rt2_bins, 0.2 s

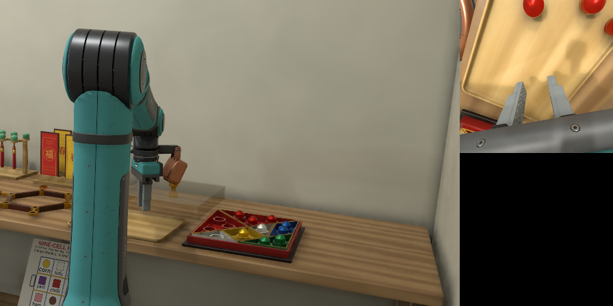R 514 306 62, 1 -1 -100, 53 85 0, 31. Camera -536 -620 468, 83 53 -18, 54 -84 7

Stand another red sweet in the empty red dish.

0 102 152 126 128 128 128 182
